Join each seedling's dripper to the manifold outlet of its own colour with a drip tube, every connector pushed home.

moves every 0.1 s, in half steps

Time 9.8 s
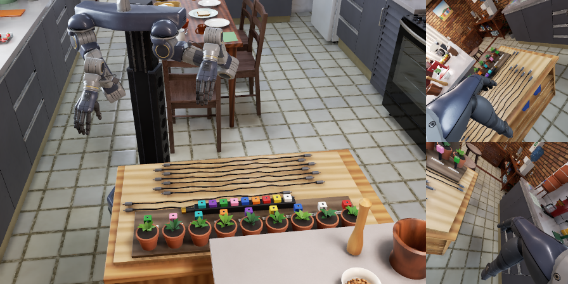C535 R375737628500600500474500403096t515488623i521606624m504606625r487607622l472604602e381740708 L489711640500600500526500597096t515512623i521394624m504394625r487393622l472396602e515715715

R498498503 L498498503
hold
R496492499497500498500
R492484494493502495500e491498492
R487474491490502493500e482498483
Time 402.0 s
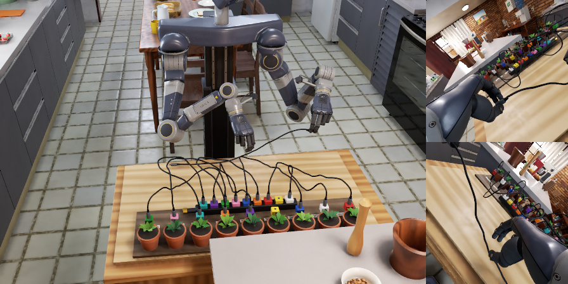C535 R532758615504600497541496409026t515526624i524567626m506568625r490540566l479539559e453751634 L598734612483595474510528596007t515464623i523442625m507442625r490458556l478459551e600758689

L492398476478512514500e562456472
L492398480479512513500e558454472
L492398487480510511500e551452467
L490396493482510509500e547450467
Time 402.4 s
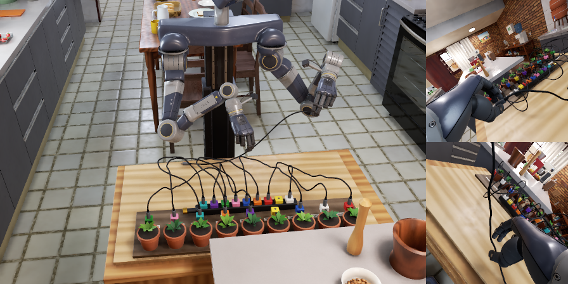C535 R532758615504600497541496409026t515526624i524567626m506568625r490540566l479539559e453751635 L596715608473589464515541590007t515464623i523442625m507442625r490458556l478459551e613748682

L489394495483508510500e545444465
L491394496483508510500e541442468
L491396496484508509500
L491396496484508509500
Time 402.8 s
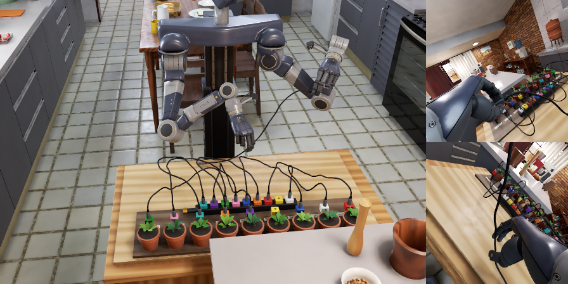C535 R532758615504600497541496409026t515526624i524567626m506568625r490540566l479539559e453751635 L594689606463581454518554582007t515464623i523442625m507442625r490458556l478459551e622734675

L489396498484508509500t500485495m499508496r499499500
L489396498484510509500
L491396496484508509500
L491398496484508509500t502485495i500507498e517438475
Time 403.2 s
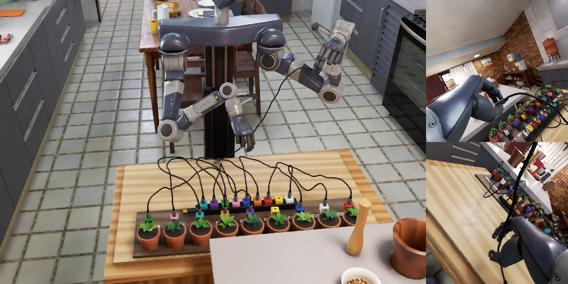C535 R532758615504600497541496409026t515526624i524567626m506568625r490540566l479539559e453751635 L592669604456574449519563575007t515465624i523442625m506442625r490457556l478459551e627720667

L489406498487508508500e513438477
L491420499491504506500
L491436499495502504500
L494460498
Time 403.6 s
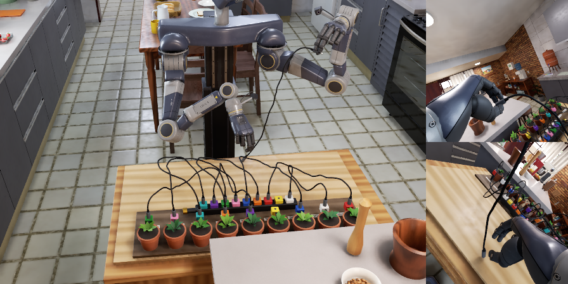C535 R532758615504600497541496409026t515526624i524567626m506568625r490540566l479539559e453751634 L590648603450567446519570569007t515465624i525443625m506442625r490457556l478459551e629708662

L496480499
hold
L498496503497500501500
hold
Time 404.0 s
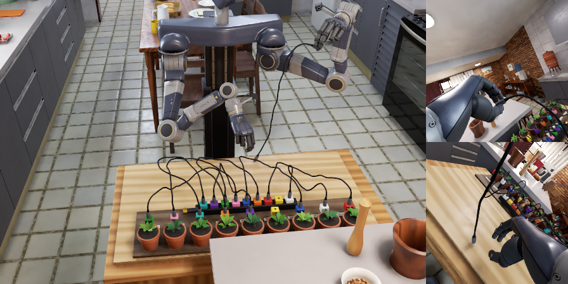C535 R532758615504600497541496409026t515526624i524567626m506568625r490540566l479539559e453751634 L590645603449566445519571568007t515465624i525443625m506442625r490457556l478459551e630706662

hold
hold
hold
hold
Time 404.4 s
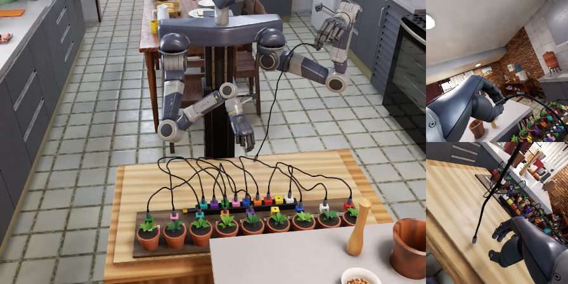C535 R532758615504600497541496409026t515526624i524567626m506568625r490540566l479539559e453751634 L590645603449566445519571568007t515465624i525443625m506442625r490457556l478459551e629706662

L495500504
hold
L496498502
hold
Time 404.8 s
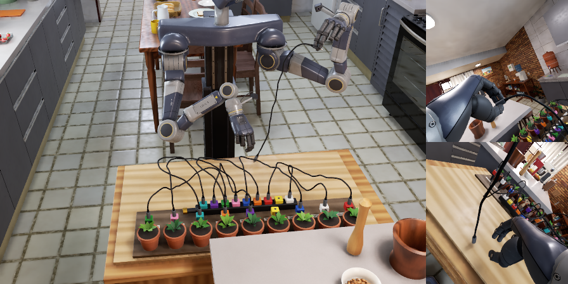C535 R532758615504600497541496409026t515526624i524567626m506568625r490540566l479539559e453751634 L590646603449566445519571568007t515465624i525443625m506442625r490457556l478459551e629706662

hold
hold
hold
hold
hold
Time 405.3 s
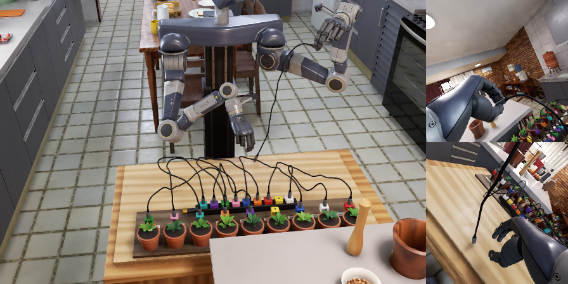C535 R532758615504600497541496409026t515526624i524567626m506568625r490540566l479539559e453751634 L590645603449566445519571568007t515465624i525443625m506442625r490457556l478459551e629706662

R504508501
R512520501503500499500
R523534501506502499500
R530540499506502499500
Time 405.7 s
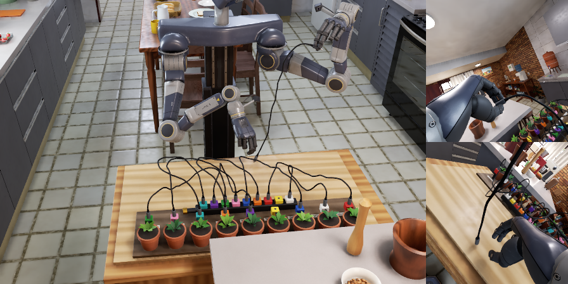C535 R534761615504600498541497409026t515526624i524567626m506568625r490540566l479539559e454752636 L590645603449566445519571568007t515465624i525443625m506442625r490457556l478459551e629706662

R524534500506502499500
R514522500 Lt503484495
R506510502
R499502502500500500500
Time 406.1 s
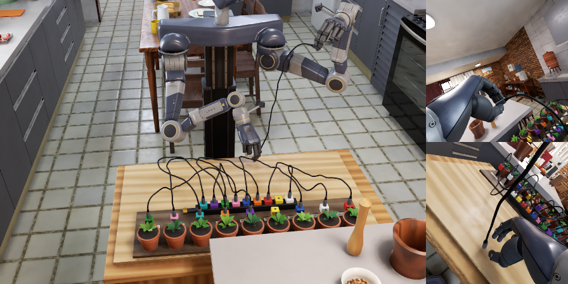C535 R539768615504600502540500408026t515526624i524567626m506568625r490540566l479539559e456753637 L590646603449566445519571568007t515465624i525442625m506442625r490457556l478459551e629706662

hold
hold
R499498502
hold
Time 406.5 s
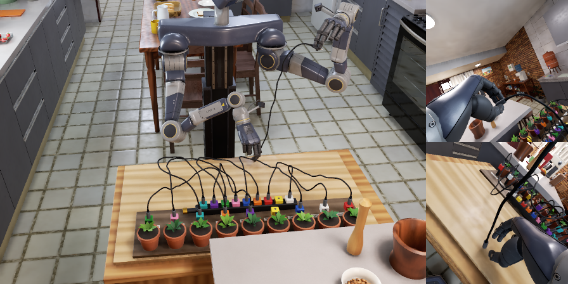C535 R539768615504600502540500408026t515526624i524567626m506568625r490540566l479539559e456753637 L590645603449566445519571568007t516465624i525442625m506442625r490457556l478459551e629706662

hold
R502500504499500497500
R505500506498500496500t500501500i500499500
R510502510497500493500m500499500
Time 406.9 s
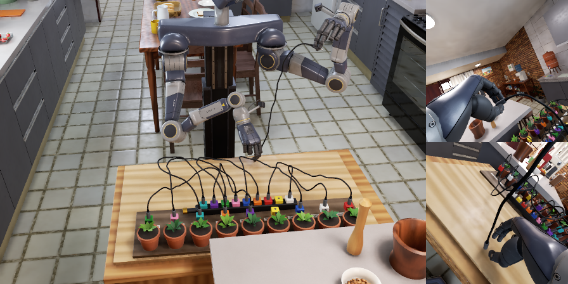C535 R540768615505600501539499408026t515526624i524567626m506568625r490540566l479539559e456753637 L590645603449566445519571568007t516465624i525442625m506442625r490457556l478459551e629706662

R515504513496500492500m500501500
R515504513496500495500t500505499i500497499m500498499r500500499l500500499
R515502510498500496500t500502500i500499500m500498500l499500500
R510500507t500504499i500498500l500500499
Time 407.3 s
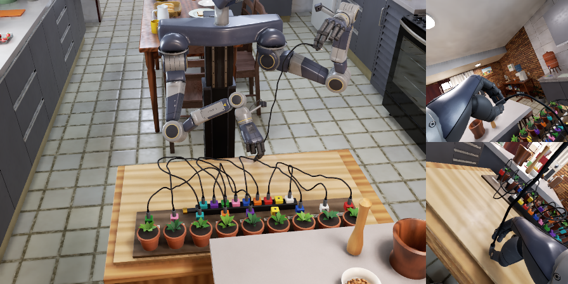C535 R543769617509600499539496408022t515529624i524565625m506567625r490540566l479539559e458754638 L590645603449566445519571568007t516465624i525442625m506442625r490457556l478459551e629706662

R505500503t500505499i500497500m500498500r500500497l500501498
Rt500499500i500501500m500500501r500500501l501500501
Rt500497501i500502500
Rt500501501i500496500m500497500r500500502
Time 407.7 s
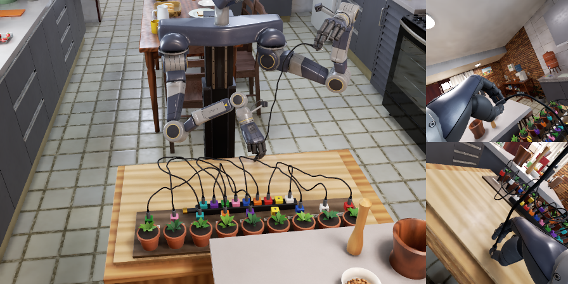C535 R545769617510600499539495408020t515530624i524565625m506565626r490540566l479539559e458754638 L590646603449566445519571568007t516465624i525442625m506442625r490457556l478459551e629706662

Ri500495500m500494499
R498498503t500505500i500495500m500494500
Rt500505500i500495500m500495500
Rt500504500i500495500m500495500
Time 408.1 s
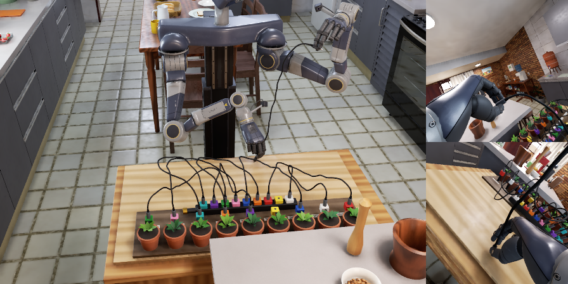C535 R545769617510600499539495408009t515535624i524559625m506559625r490540566l479539560e458754638 L590645603449566445519571568007t516465624i525442625m506442625r490457556l478459551e629706662

Rt500504500i500495500m500495500
Rt500505500i500495500m500495500
Rt500503500i500495500m500499500
Rt500505498i499497499m500497498r500500499l500500499
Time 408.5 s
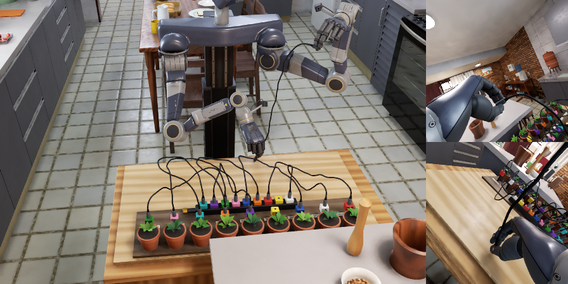C535 R545769617510600499539495408001t516538625i524553626m506555626r490540566l479539560e458754638 L590645603449566445519571568007t516465624i525442625m506442625r490457556l478459551e629706662

Rt500510497i499496498m500494497r500500497l500500497
Li498507497m499507497
Rt500508498r500500497l501500497
Rt500505499i500499500m499495499r500500497
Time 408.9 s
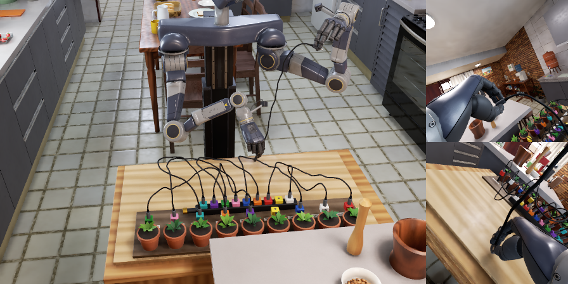C535 R545769617510600499539495408000t516539625i524551625m507556626r490540563l479539557e458754638 L590645603449566445519571568007t516465624i524442625m506442625r490457556l478459551e629706662

Rt500505498l500501498
Rr500501498
Rm500495498
hold
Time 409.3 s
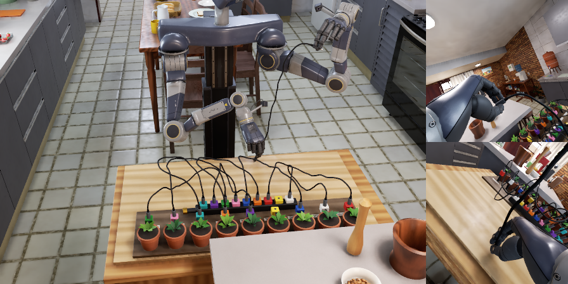C535 R545769617510600499539495408000t516538625i524551625m506555626r490541561l479540555e458754638 L590645603449566445519571568007t516465624i524442625m506442625r490457556l478459551e629706662

hold
hold
hold
R497490501 L505512503504500501500
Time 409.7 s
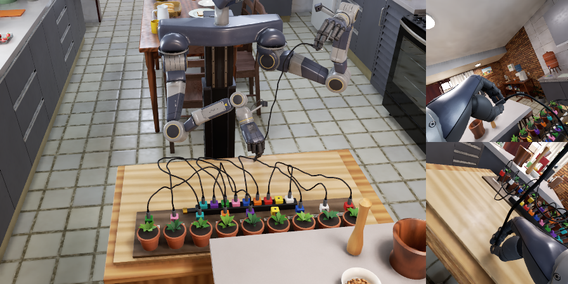C535 R545769617510600499539495408000t516538625i524551625m507555626r490541560l479540555e458754638 L590645603449566445519571568007t516465624i524442625m506442625r490457556l478459551e629706662

R497480501498500499500e502490487 L514528505508502503500
R489462498495498497500e497488483 L528552505514504505500
R478446493493498493500e490490486 L540574505518506505500
R465432488491496489500e476494493 L544584506520508506500
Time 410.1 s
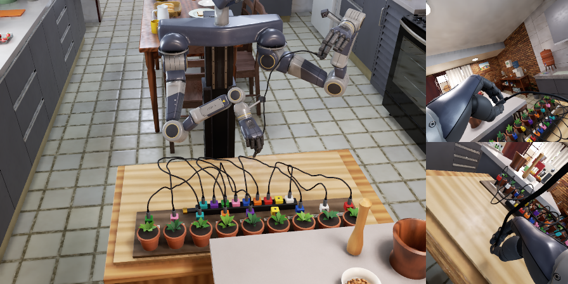C535 R543761616512599496540491409000t516538625i524551625m507555626r490541560l479540555e457752636 L596657604446570453519565574007t516464624i524442625m506442625r490457556l478459551e629713664

R454426483486496485500e461498500 L544588506520508506500
R446426480482496483500e453500505 L542590507522508507500
R446426480481494482500e451498508 L537592506522508507500
R453422480481494482500t500507499 L530596506523508506500
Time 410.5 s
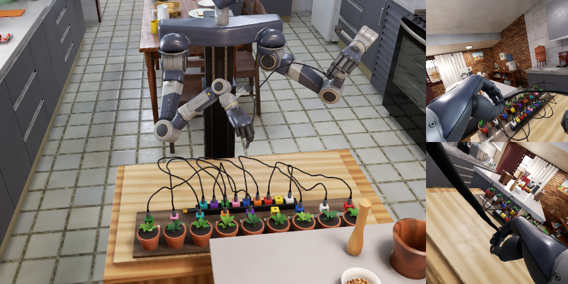C535 R533745611525596485541475412000t516538625i524551625m507555626r490541560l479540555e448752636 L606677605439572468520554582007t516464624i524442625m506442625r490457556l478459551e626724669

R463418480482496483500t500507498i499498499 L522598503524508507500
R475414480482496483500r500501499 L515600503524508507500e484540520
R484412482482494483500t500507498l500501499 L512602503524510507500e491532535
R486410481482494483500 L508600503524508507500e492528536
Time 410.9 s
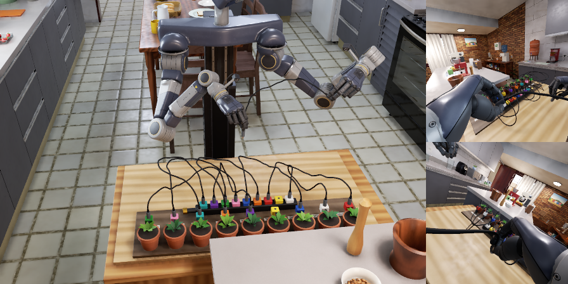C535 R527727606537589474540459418000t516538625i523551625m507555627r490542560l479540554e443748633 L610699606433573485523539589007t516464624i524442625m506442625r490457556l478459551e623733674

R488410482481496482500 L499600502524508507500e492524536
R496410485481496482500 L487600501523508509500e486526527
R504410483482496483500 L480598501523508509500
R516414484482496483500 L474598499523508506500
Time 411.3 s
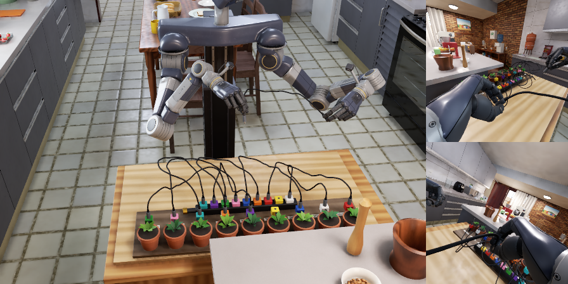C535 R527706602549579463537443426000t516539625i523551625m507555627r490542560l478541554e443741626 L608722607428569503527524593007t516464624i524442625m506442625r490457556l478459551e619740680

R523416484482494483500 L470600499523508506500
R525414485482494483500e518460466 L464596500520508506500t501485495
R526414486482496483500e520456467 L458592501518506505500
R532416488484496484500e527456470 L450588500517506504500
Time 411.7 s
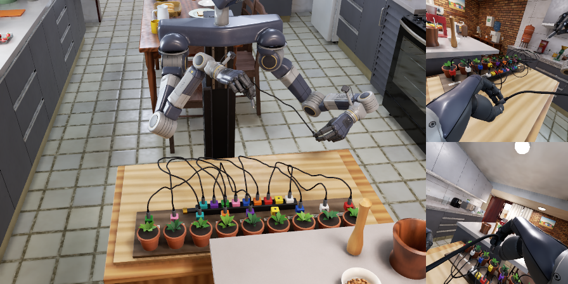C535 R533690598558569457533432435000t516539625i523551625m507555627r490542560l478541554e448732619 L602741606425564516531513594007t515465624i524442625m506442625r490457556l478459551e612748681

R538420490487496487500e536454472 L441584498514504505500
R546422490491498489500t500508497m499494497r500500499 L433580498511504502500
R551424489491498492500t500509497i499497499l500500499 L433578498509504501500e462528510
R553426490491498492500 L442572499509502501500
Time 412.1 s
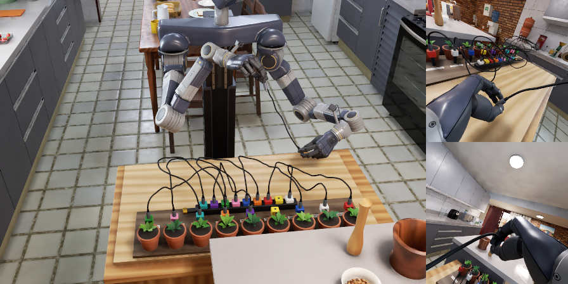C535 R544670595565559453528423442000t516539625i523551625m506555626r490542559l478541554e457720612 L587761606424560526534503594007t515465624i524442625m506442625r490457556l478459551e604755683

R553428490493498493500r500501499 L454564500508502503500
R552432492493498493500 L470550501
R544438492493500493500 L487534501
R529456496 L494522501
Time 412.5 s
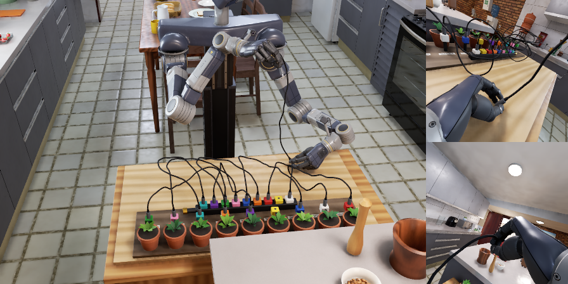C535 R556655592568554450525419447000t515539625i523550625m506555626r490543558l478541553e468710610 L581773606423557529535500594007t515465624i524442625m506442625r490457556l478459551e598758684

R517472500497500498500e514478497 L496512502t501488496i499505499m500505498
R506482502e502486497 Lt500496499i500502500m500502500
R498486503 L499498502501500498500t500501500i500499500m500499500
R496492502 L500494500499500494500t500502500i500498499m500498499
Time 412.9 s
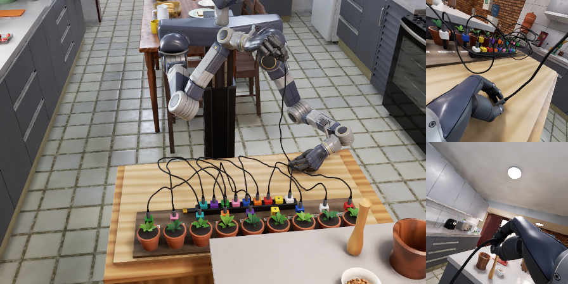C535 R559651591569552450524418448000t515539625i523550625m506555626r490543558l478541553e470705609 L580775606423558529535500594009t515466624i524441626m506441626r490457556l478459551e598759684

L501490498496500488500t500499499i500500499m500501499
L504484498492502480500t500504500i500495500m500495500r500501502l500501502
L507480497488502472500t500505501i500495501m500494501r501503504l500501503
L505478496486502467500t500507501i500493501m500493501r500502506l500500504
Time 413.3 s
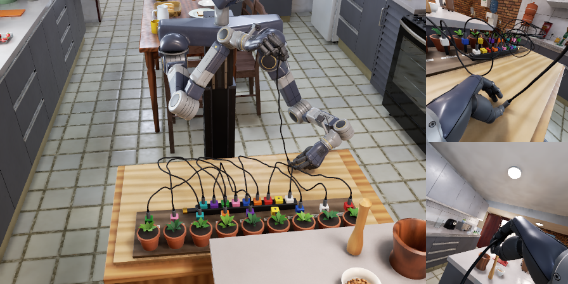C535 R559650591569552450524418448000t515539625i523550625m506555626r490543558l478541553e470705609 L582772605433569526536500593016t515469624i524437625m506437625r490459558l478459553e599758684

L502480497488504465500r500501504l500500504
L501484498486504467500e511492505
L497488501486502467500m500499500r500500502e506496509
L493492503486502467500r500500502l500500502e502500508
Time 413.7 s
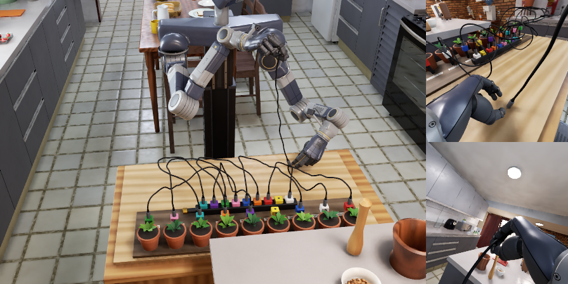C535 R559650591569552450524418448000t515539625i523550625m506555626r490543558l478541553e470705609 L583770604454586519538500592025t515473625i524433626m506433626r490460563l478459556e601757685

L492494502486502467500r500500502
L493492503488504465500r500500502l501500501
L493492503488504465500r500500502l501501502
L492494502486502467500l501501501
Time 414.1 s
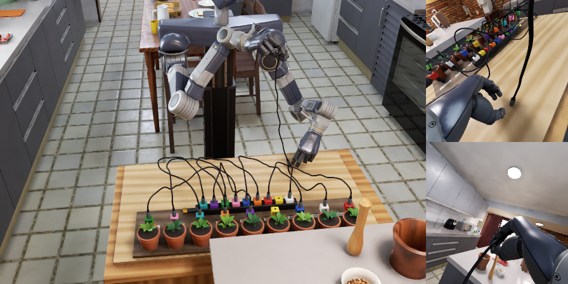C535 R559651591569552450524418448000t515539625i523550625m506555626r490543558l478541553e470705609 L583769604478597511540498592025t515473625i524433626m506433626r490460565l478460558e600758687

L493494503489502470500
L495494504491502477500l500501501
L496496502493502486500
L496498502
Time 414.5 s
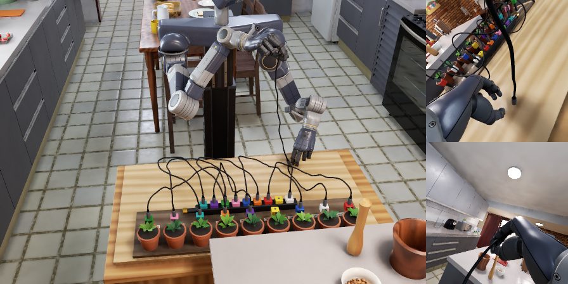C535 R559650591569552450524418448000t515539625i523550625m506555626r490543558l478541553e470705609 L583768603496600504541498591025t515473625i524433626m506433626r490460566l478461560e598759688

L496498502499500497500
hold
hold
L493500503500506500500
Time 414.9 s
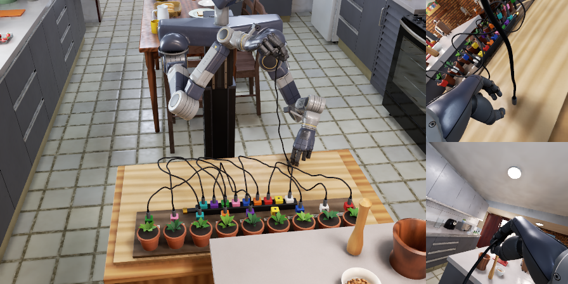C535 R559651591569552450524418448000t515539625i523550625m506555626r490543558l478541553e470705609 L583768604497600504541498591025t515473625i524433626m506433626r490460566l478461560e598759688

L488502507500512500500
L483502510501520498500
L477502513501528498500
L473502515502534497500
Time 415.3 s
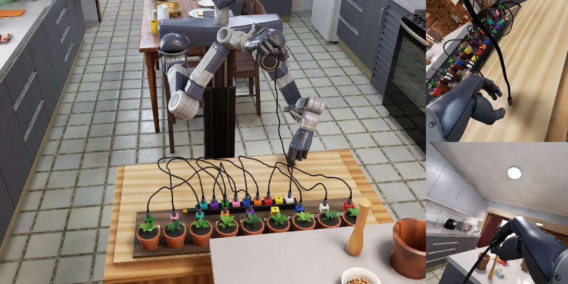C535 R559651591569552450524418448000t515539625i523550625m506555626r490543558l478541553e470705609 L580769605498600505554497584025t515473625i524433626m506433626r490460566l478461560e599758687

L473502515502532497500t500499500i499501500m500501500
L474502516499524497500
L479502517500516500500t500498500i500502500
L484500513500508500500t500499500m500501500
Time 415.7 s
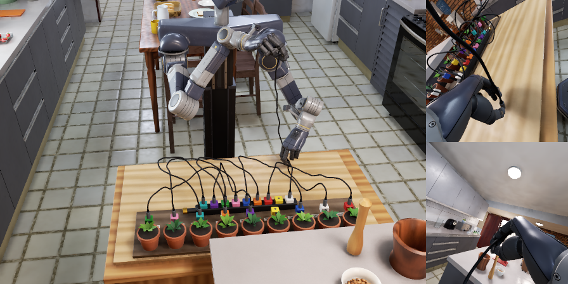C535 R559651591569552450524418448000t515539625i523550625m506555626r490543558l478541553e470705609 L575770608501600506569495573023t515472625i523434626m506434626r490460566l478461560e600758687

L489500509
hold
hold
Lt500495500i500506500m500505500
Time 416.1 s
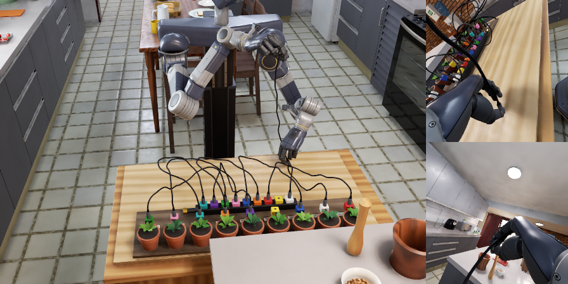C535 R559651591569552450524418448000t515539625i523550625m506555626r490543558l478541553e470705609 L574770609501600506569495572021t515471625i524435626m506435626r490460566l478461560e599758687

hold
Lt500495500i500507500m500506500
Lt500495500i500507500m500506500
Lt500495500i500507500m500506500
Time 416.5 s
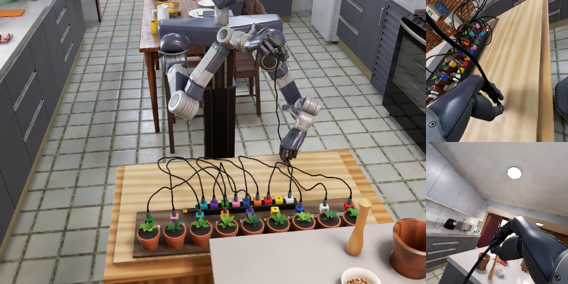C535 R559651591569552450524418448000t515539625i523550625m506555626r490543558l478541553e470705609 L574770609501600506569495572006t515465625i524444626m506443626r490460566l478461560e599758687

Lt500495499i500507499m500506499
Lt500495500
Lt500495499i499503499l501500499
Lt500491497i498504498m500504498r500500497l501500497
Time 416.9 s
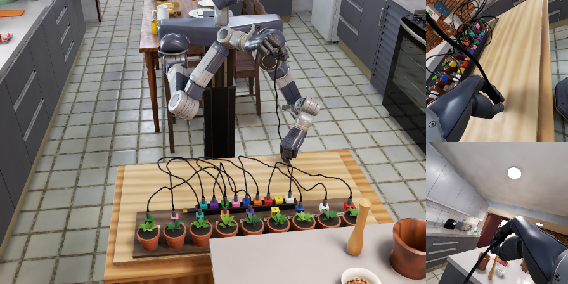C535 R559651591569552450524418448000t515539625i523550625m506555626r490543558l478541553e470705609 L574770609501600506569495572000t515463625i524449625m506445626r490460566l479461559e599758687

Lt500492497i499505499m500505498
Lt500494498i499503499m500504498r500500497l501500497
Lr500500497l500499498
Li499503499m500503499r500499498
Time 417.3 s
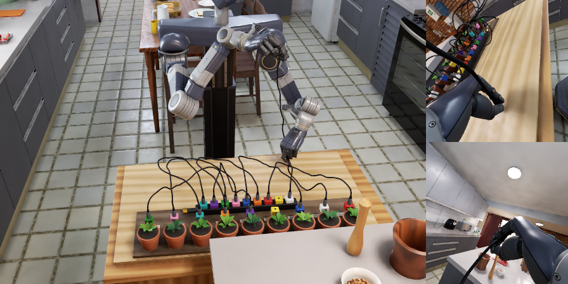C535 R559650591569552450524418448000t515539625i523550625m506555626r490543558l478541553e470705609 L574770609501600506569495572000t515464625i523451625m506447625r490460562l479461556e599758687

Ll500499499
hold
hold
hold
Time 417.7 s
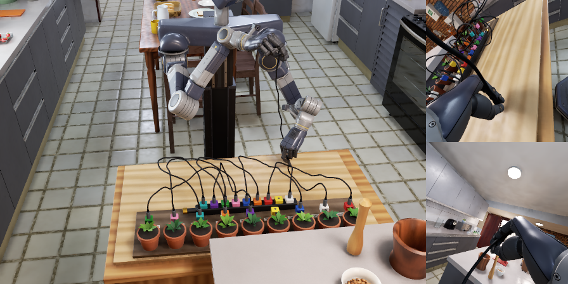C535 R559651591569552450524418448000t515539625i523550625m506555626r490543558l478541553e470705609 L574770609501600506569495572000t515464625i524451625m507446625r490459561l479460555e599758687

hold
R491508503502500501500 L498488503e512492496
R483518503503502502500 L499476502e521486490
R472534502507506505500 L508454498499498502500
